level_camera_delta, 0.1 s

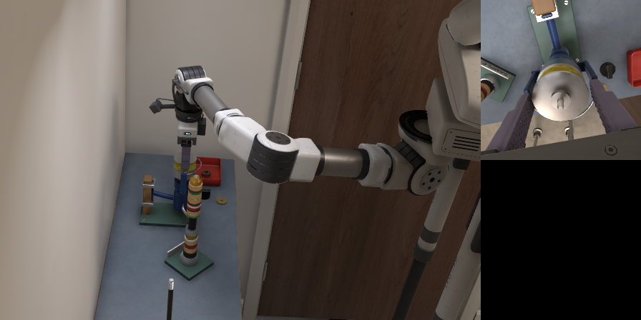R -39 987 1435, 0 100 0, -3 0 100, 63. Camera 1189, 6 56 82, 99 -10 0

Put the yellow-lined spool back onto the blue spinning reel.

R500500500500500500510
